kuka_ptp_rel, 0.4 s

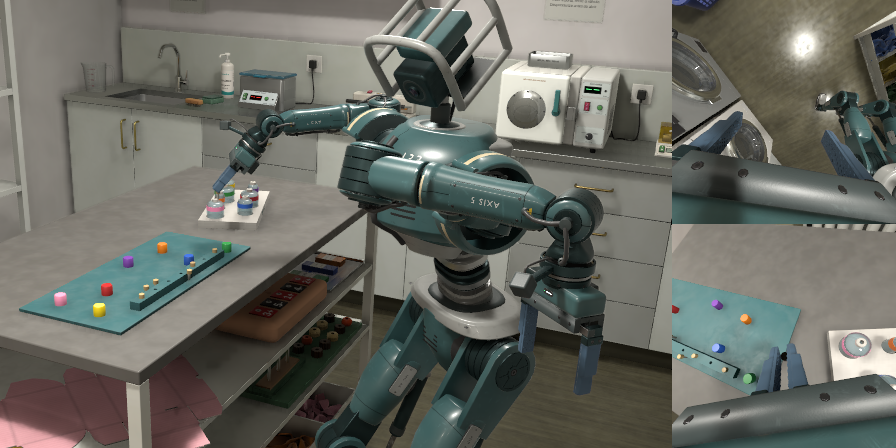R joints 84 123 -88 117 -94 48 11, 323 -576 145, 61 -13 -78, -24 -97 -2, 10. L joints 109 13 79 112 70 88 53, 164 571 203, 0 0 -100, 0 -100 0, 110. Torso joints 386. Base. Camera 817 1320 706, -38 -87 -32, -92 39 4

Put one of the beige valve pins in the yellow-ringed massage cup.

R: PTP_REL {A1 -0.33, A2 1.00, A3 -0.79, A4 -10.43, A5 -2.83, A6 0.29, A7 6.13}
R: GRIP(0.0)
L: PTP_REL {A1 -0.27, A2 0.06, A3 0.52, A4 0.20, A5 0.42, A6 -0.37, A7 -0.10}
SET_torso({t1 3.6})
